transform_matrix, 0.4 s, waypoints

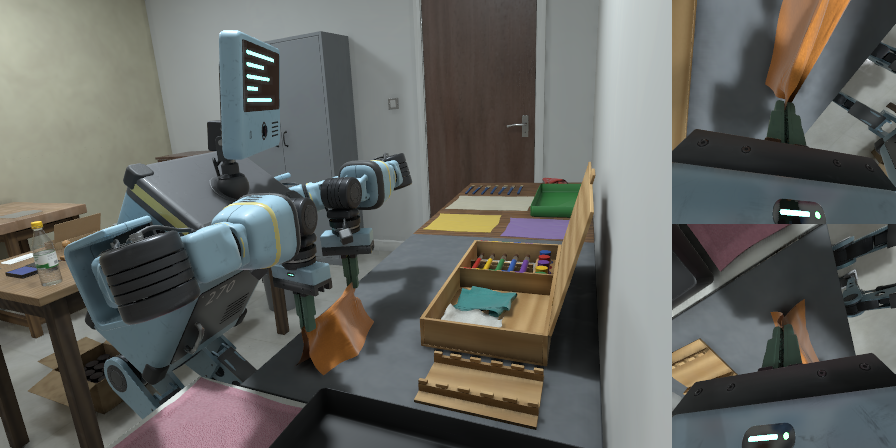R 382 -116 100, 3 -1 -100, -97 25 -3, 3. L 380 93 100, 4 0 -100, -97 -23 -4, 2. Base. Camera 821 -790 495, -45 86 -25, 89 45 -9
right matrix: -0.249 -0.968 0.030 0.382 -0.968 0.249 -0.011 -0.116 0.004 -0.032 -0.999 0.100; gripper: 0.003
left matrix: 0.227 -0.973 0.036 0.380 -0.974 -0.227 0.003 0.093 0.005 -0.036 -0.999 0.100; gripper: 0.002
base: 0.000 0.000 0.000

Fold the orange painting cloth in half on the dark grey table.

right matrix: -0.251 -0.966 0.057 0.358 -0.968 0.251 -0.013 -0.115 -0.002 -0.058 -0.998 0.124; gripper: 0.005
left matrix: 0.226 -0.972 0.068 0.357 -0.974 -0.227 -0.001 0.093 0.017 -0.066 -0.998 0.126; gripper: 0.004
